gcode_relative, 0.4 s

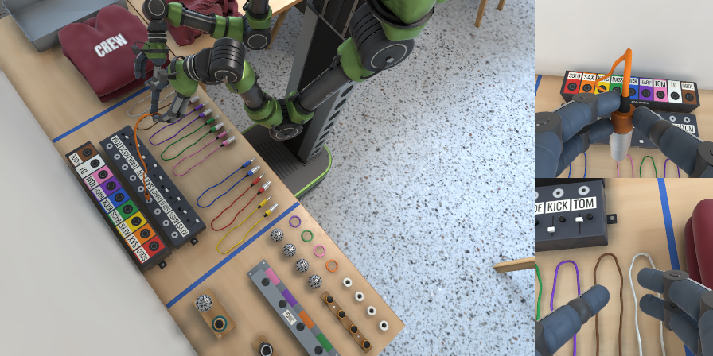R 473 -330 942, 59 1 -81, 0 -100 0, 22, tips 0 -20 145, 12 19 147, -12 19 146. L 560 -10 1228, 74 0 -67, 0 -100 0, 9, tips 0 14 144, 12 -10 147, -12 -14 146. Base. Camera 695 475 2020, -29 -22 -93, -77 63 9

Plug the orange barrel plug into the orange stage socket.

T1 G91 G1 X0.0 Y0.0 Z0.0 A0.0 B0.0 C0.0 S22.5
T2 G91 G1 X-38.8 Y-38.7 Z-2.9 A0.0 B0.0 C0.0 S0.0
